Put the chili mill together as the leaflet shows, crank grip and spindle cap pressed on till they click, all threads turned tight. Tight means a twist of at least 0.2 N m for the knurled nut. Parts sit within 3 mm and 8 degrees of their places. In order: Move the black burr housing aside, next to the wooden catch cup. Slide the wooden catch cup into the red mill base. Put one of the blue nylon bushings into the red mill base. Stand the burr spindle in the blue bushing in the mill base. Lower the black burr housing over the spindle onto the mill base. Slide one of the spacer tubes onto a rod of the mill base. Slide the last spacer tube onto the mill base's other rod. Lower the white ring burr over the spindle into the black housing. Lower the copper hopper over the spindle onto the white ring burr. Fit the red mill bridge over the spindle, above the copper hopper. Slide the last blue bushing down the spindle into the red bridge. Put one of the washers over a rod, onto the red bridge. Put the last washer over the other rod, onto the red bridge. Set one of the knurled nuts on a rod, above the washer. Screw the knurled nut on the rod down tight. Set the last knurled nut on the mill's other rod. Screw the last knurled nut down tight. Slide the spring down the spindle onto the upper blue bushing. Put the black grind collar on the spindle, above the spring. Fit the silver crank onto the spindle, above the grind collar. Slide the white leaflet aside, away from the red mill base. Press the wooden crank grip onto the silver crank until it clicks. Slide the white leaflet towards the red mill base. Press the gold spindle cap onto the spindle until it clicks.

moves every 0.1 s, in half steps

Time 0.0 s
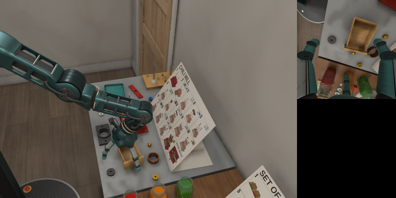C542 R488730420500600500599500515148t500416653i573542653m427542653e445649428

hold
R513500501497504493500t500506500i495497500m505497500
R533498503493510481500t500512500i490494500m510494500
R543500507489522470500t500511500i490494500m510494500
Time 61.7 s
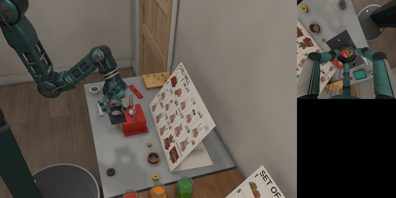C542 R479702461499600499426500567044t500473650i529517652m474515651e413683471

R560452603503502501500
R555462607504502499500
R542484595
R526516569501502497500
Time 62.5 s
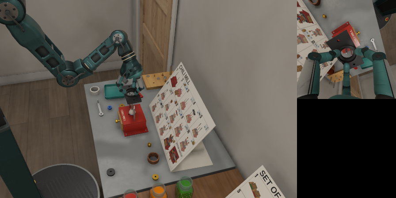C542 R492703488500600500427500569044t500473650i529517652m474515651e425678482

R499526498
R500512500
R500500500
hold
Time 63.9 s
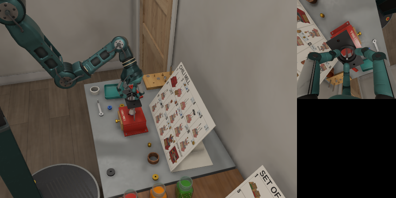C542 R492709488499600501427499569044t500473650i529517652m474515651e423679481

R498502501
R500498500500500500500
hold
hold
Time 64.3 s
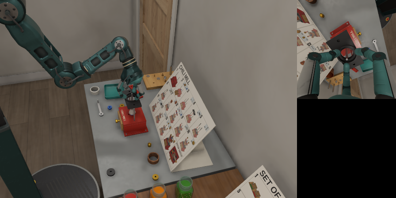C542 R492709488499600500427499569044t500473650i529517652m474515651e423679481

hold
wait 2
R500524500
R500550500
R498560501
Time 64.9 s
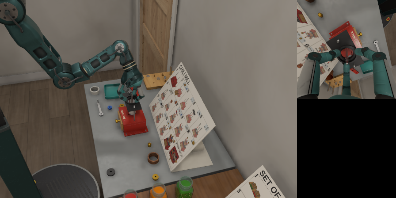C542 R492715488499600500427499569044t500473650i529517652m474515651e421679480

R500558500
R498556501
R498550501
R500536500
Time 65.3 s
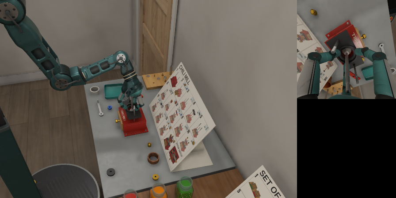C542 R492727488499600500427499569044t500473650i529517652m474515651e418681479

R500522500
hold
hold
hold
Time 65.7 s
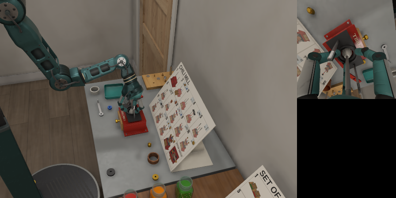C542 R492731488499600500427499569044t500473650i529517652m474515651e418681479

hold
R500500500t500515494i476486489m522487489
Rt500504498i488493495m510494495
Rt500491502i501501500m496502501
Rt500486502i506504501m490506501
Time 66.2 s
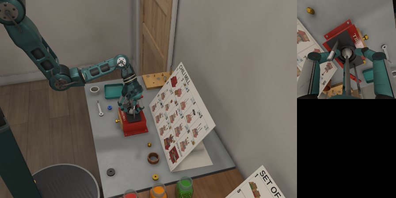C542 R492731488499600500427499569044t500471650i529517651m475515651e418681479

Rt500486502i508505501m488507502
Rt500493501i506504501m492504501
hold
hold
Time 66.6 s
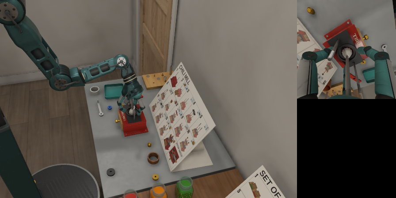C542 R492731488499600500427499569066t500458653i536521652m464521652e418681479

R497486499
R497460499
R500440500
R501430502
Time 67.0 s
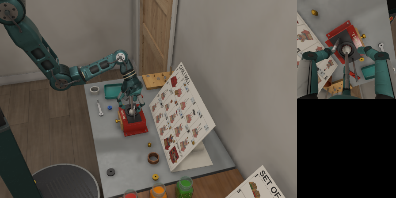C542 R492723488500600500427499569066t500458653i536521653m464521652e419680479

R500426500
R500426500
R500434500
R502446499
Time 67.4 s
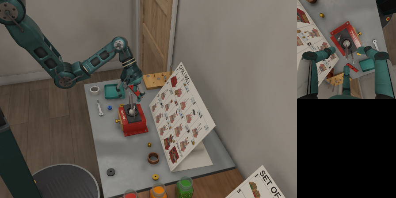C542 R492708488500600500427499569066t500458653i536521653m464521652e423679481

R500464500
R500484500
hold
hold
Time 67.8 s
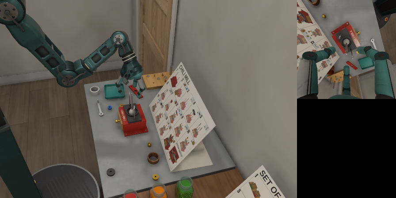C542 R492703488499600500427499569066t500458653i536521653m464521652e425678482

R508476516500492500500t500506500i495497500m505497500
R516454537499482498500t500512500i490494500m510494500
R524450570497470499500t500513500i489494500m510494500
R528460598497458497500t500513500i489494500m510494500
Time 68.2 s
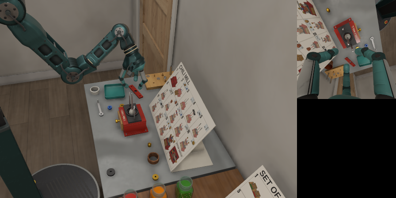C542 R495696496500600499419500559047t500469653i528516653m472516652e430675486

R526468614498452494500t500506500i491495500m510494500
R519474619498452494500t500506500i495497500m504497500
R513480615498454494500t500501500i499499500
R507490604499458496500t500507498i493496497m506496497
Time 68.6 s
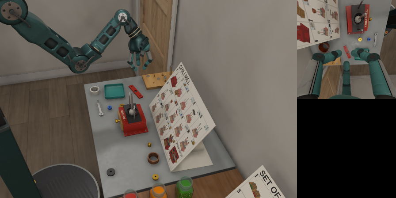C542 R500690521504600497404505527030t500477653i520512653m479512653e434669497

R501504577500470496500t500501500i498499500m502499500
R499512549501482497500t500504498i495497498m505497498
R500512522501492497500t500498500i502501501m499501501
R500504506t500499501
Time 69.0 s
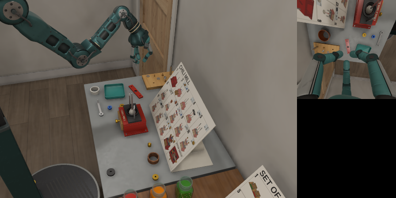C542 R500691533506600498401507512022t500481651i516509651m483510651e433668502

Rt500498501
hold
B501500500
B509500500
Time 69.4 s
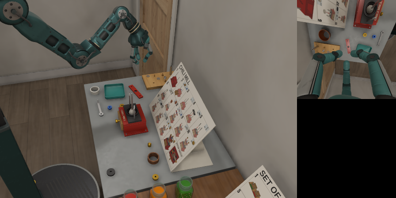C542 R500691533507600498401507512026t500479652i518511652m482511652e433668502

B524500500
B539500499
B549500499
B553500499
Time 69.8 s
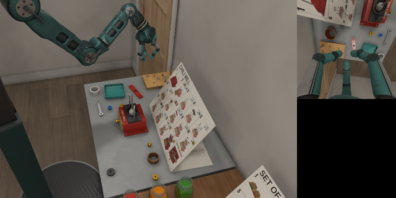C542 R511691541507600498401507512026t500479652i519511652m482511652e445668510

B550500500
B541500500
B527500500
B511500500
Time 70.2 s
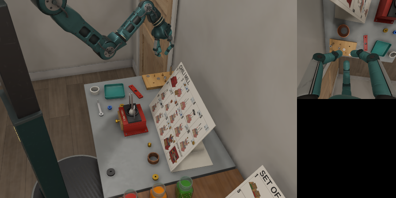C542 R527692552506600498401506512026t500479652i519511652m482511652e459668520

hold
hold
hold
hold
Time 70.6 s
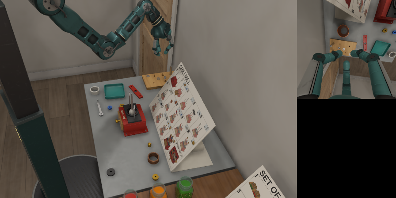C542 R526691551507600498401507512026t500479652i519511652m482511652e459668521

hold
hold
hold
hold
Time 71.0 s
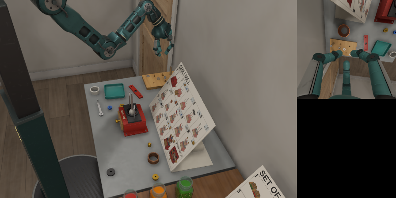C542 R527692552507600498401507512026t500479652i519511652m482511652e459668521

hold
hold
R503510501e500508500
R500522500e500522500
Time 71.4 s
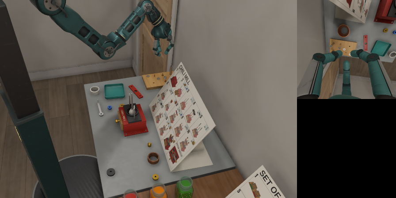C542 R527692552507600498401507512026t500479652i519511652m482511652e459669521

R500536500e500536500
R500546500e497544499
R500552500e497546497
R500548500e497544499
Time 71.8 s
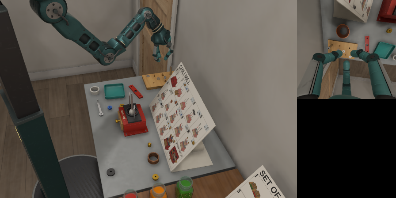C542 R526702552507600498401507512026t500479652i519511652m482511652e459677520

R500544500e499542498
R500542500e500542500
R500540500e500542500
R500540500e500542500
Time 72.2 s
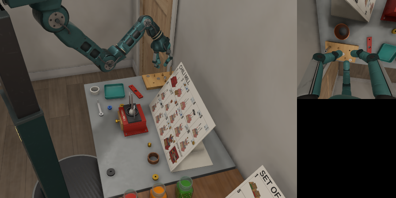C542 R527711552507600498401507512026t500479652i519511652m482511652e459687520

R500540500e500542500
R500542500e500542500
R500540500e500542500
R500536500e503540501
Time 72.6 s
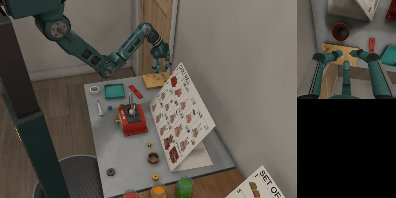C542 R527720552507600498401507512026t500479652i519511652m482511652e459696520

R500524500e505534502
R500512500e503518503
hold
hold
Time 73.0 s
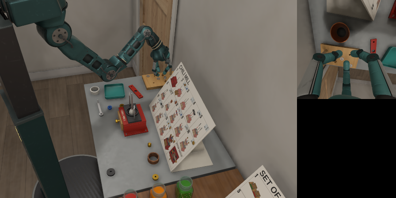C542 R527723552507600498401507512026t500479652i519511652m482511652e460700521

hold
hold
R519492523500496500500
R540484549499492498500
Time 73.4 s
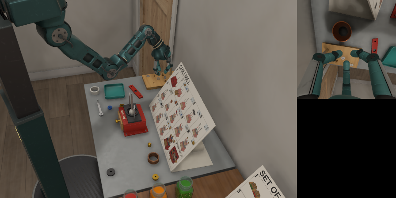C542 R529722555507600498401507510026t500479652i519511652m482511652e461699522

R557488577499486496500
R562500596499482498500
R558510602501482497500
R547514596503482497500
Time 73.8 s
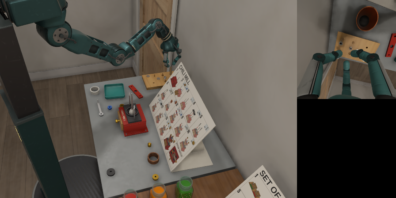C542 R541723575508600498400508498026t500479652i519511652m482511652e470685533

R530518574504486499500
R517520551504490499500
R506528528504494499500
R502530512
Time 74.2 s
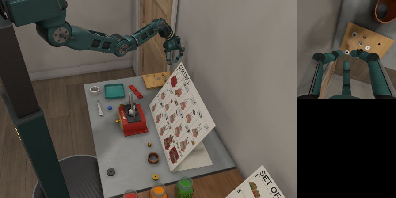C542 R544728584508600500401508492026t500479652i519511652m482511652e473676539

R501520504
hold
R500500500
hold
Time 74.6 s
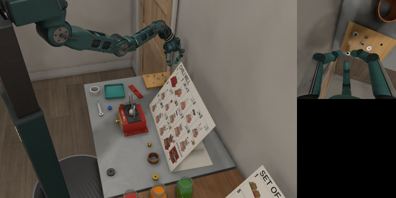C542 R545730584508600501401508492026t500479652i519511652m482511652e473676539

hold
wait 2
R499516498
R499534496
R499544498500498500500
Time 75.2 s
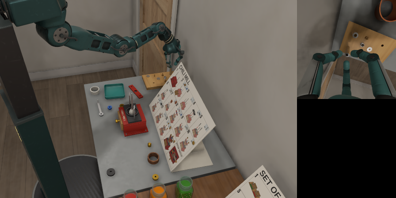C542 R544733584508600501401508492026t500479652i519511652m482511652e473677538

R500542500
R500536500
R500530500
R500516500
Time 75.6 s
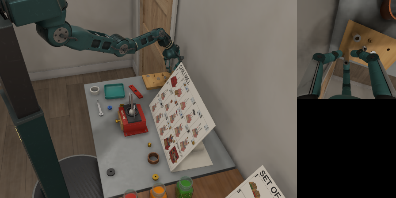C542 R544741584508600501401508491026t500479652i519511652m482511652e473676539

R498504501
hold
hold
Rt500502500i498499500m502499500
Rt500505500i496498500m504498500
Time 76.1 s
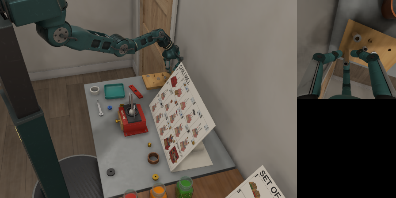C542 R544742584508600501401509491026t500479652i518511652m482511652e473676538

hold
Rt500505500i496498500m504498500
Rt500505500i496498500m504498500
Rt500505500i496498500m504498500
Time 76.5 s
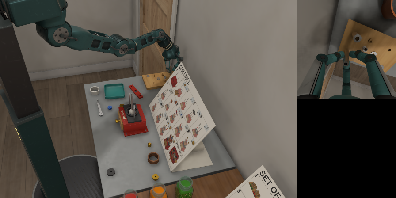C542 R544742584508600501401508491014t500485652i514508652m486508652e473676538

Rt500505500i496498500m504498500
Rt500499500i499500500m504498500
Rt500505497i493496496m507496496
Rt500512494i485491491m514492491
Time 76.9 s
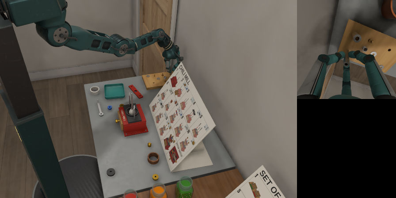C542 R544742584508600501401508491010t500487653i512507653m489507653e473676538

R500498500t500512494
R500482500
R502466499i487492492
R501456497
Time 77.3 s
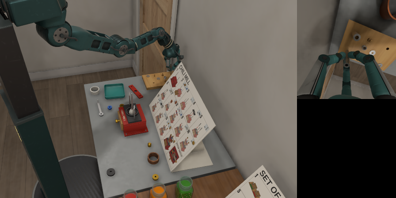C542 R544738584508600501401508491008t500489652i511506652m489506652e473677538

R502452493499502498500
R499454479497506499500
R495456463497508497500
R485464442495512498500t500511494i486492491m514492491
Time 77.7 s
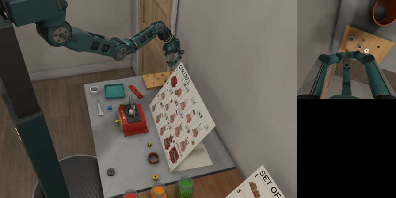C542 R544728580510599499401510494008t500489652i511506652m489506652e471681536

R473470423495516498500t500512493i484491490m516490489
R462478410495520498500t500514493i482490489m518489488
R453484402495520498500t500514492i482489488m519489487
R444490401496520500500
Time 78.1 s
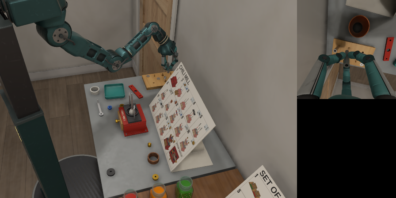C542 R537723561512599495401513507007t500489652i511506652m489506652e465693527

R438494402496522501500
R431500406499522503500
R428504410499520503500
R429514420499518503500
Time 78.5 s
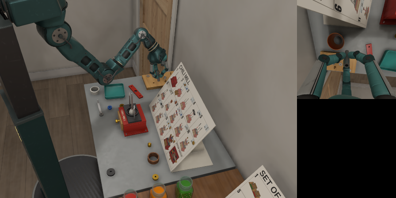C542 R522723541511599493403512522007t500489651i511506652m489506652e454705516

R436522432501516502500
R453530455501510502500
R476532475499506503500
R492522490
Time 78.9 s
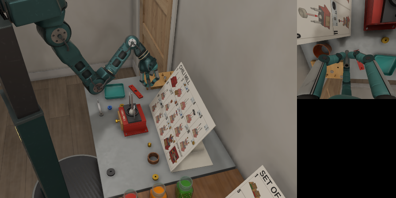C542 R512728530510599493405511530007t500489651i511506652m489506652e445711509

hold
hold
hold
R498498501
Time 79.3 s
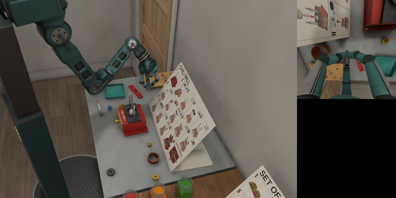C542 R512729530509599493405511530007t500489651i511506652m489506652e445711508

R498492501e500494500
R500480500e500482500
R502468499e500468500
R500456500e502460499
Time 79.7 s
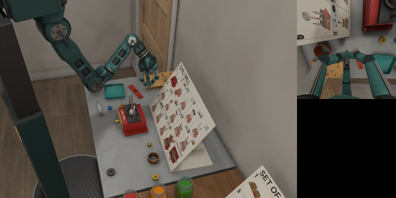C542 R512724530509599493405511530007t500489651i511506652m489506652e445707508

R500446500e505456502
R500452500e503458501
R500460500e500460500
R500462500e499460498
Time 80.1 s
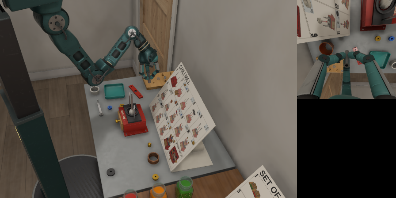C542 R512714530509599493405511530007t500489651i511506652m489506652e446698509

R500458500e500458500
R500458500e500458500
R500456500e500458500
R500458500e500458500
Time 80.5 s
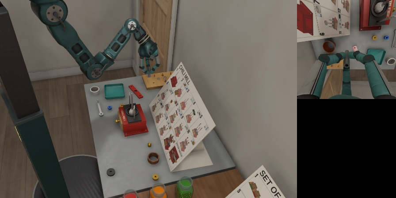C542 R512705530509599493405511530007t500489651i511506652m489506652e446689509

R500458500e499458498
R500458500e500458500
R500458500e500458500
R500462500e497460499
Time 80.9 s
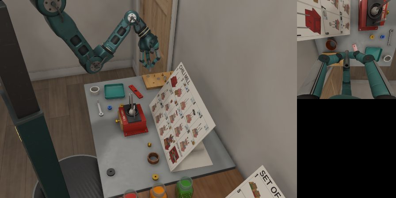C542 R512696530509599493405511530007t500489651i511506652m489506652e446680509

R500472500e494462496
R500486500e494478496
hold
hold
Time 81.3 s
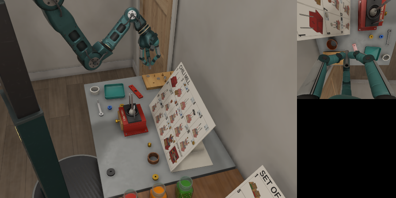C542 R512693530509599493405511530007t500489651i511506652m489506652e445675508

Ri481490488m520488486
hold
hold
R489494483502506499500t500513493i482491489m519489487
R476490460503514501500t500509496i487494493m514491491
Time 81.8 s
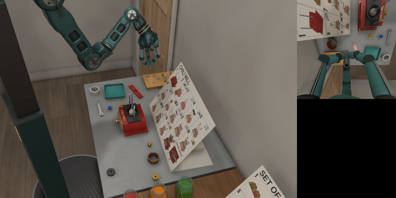C542 R511693529509599493406511532007t500489652i511506652m489506652e444675508

R461496436503524501500i487494493m514491491
R446508418503532501500i487494493m514491491
R436516409504536500500t500510495i486493492m514491491
R430520411504538500500t500512494i484492491m516490489
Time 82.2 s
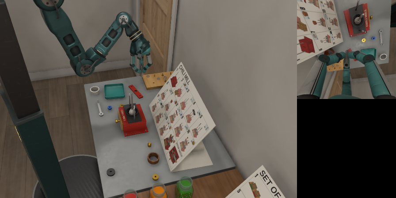C542 R500694513508600494415509552008t500489652i511506652m489506652e436679499

R433528425503534501500t500513493i482491489m518489488
R443538440501528502500t500514492i481490488m519488486
R465540464500518500500i482491488m519488487
R486538486t500509495i487494493m514491491
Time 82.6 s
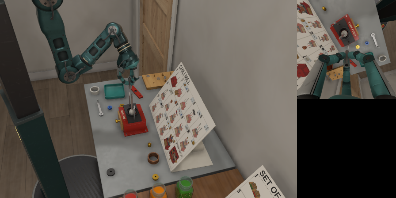C542 R489701500506600495427508568007t500489652i511506652m489506652e422681491

R497526497i487494492m514491491
Ri487494493m514491491
R501502502i487494493m514491491
hold
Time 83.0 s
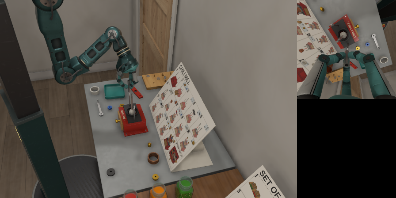C542 R488705499506600495428508568008t500489652i511506652m489506652e420681490

hold
hold
hold
R500500500501500502500
R501500497503500503500
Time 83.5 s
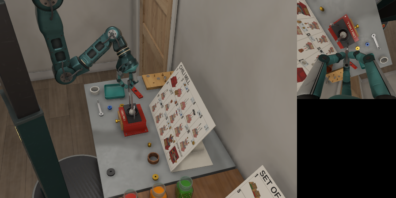C542 R488705499506600495427508568008t500489652i511506652m489506652e420681490

R501500497503500503500
R501500497503500503500
R501502497503500503500
R502502499503500503500
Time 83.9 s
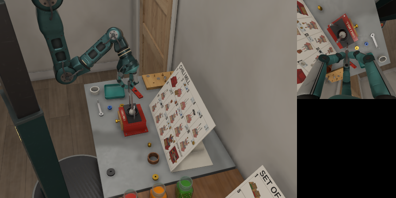C542 R488705499503600497427504569008t500489652i511506652m489506652e421681491

R502504499
R500506500
R500508500
R500508500
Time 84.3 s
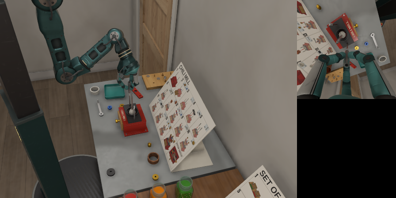C542 R489706499503600498427503569008t500489652i511506652m489506652e420681491

hold
Rm513491491
Rm513491491
Rm514491491
